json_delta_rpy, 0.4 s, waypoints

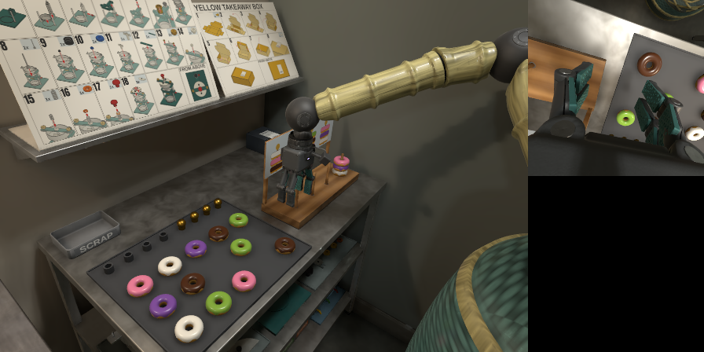R 678 -63 142, 0 0 -100, -38 93 1, 74. Base. Camera 30 417 647, 75 -44 -49, -48 -87 4

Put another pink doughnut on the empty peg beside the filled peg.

{"arm": {"position": {"x": -48.8, "y": 87.3, "z": -21.0}, "rotation": {"roll": 0.0, "pitch": 0.1, "yaw": -0.5}}}
